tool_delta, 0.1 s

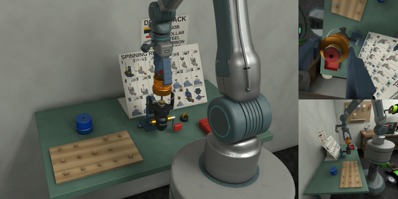R 48 551 1086, -1 100 1, -36 -1 93, 71. Base. Camera 836, 1 52 85, 100 -2 0

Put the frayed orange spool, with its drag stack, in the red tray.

R500500489500500500488 B500500500
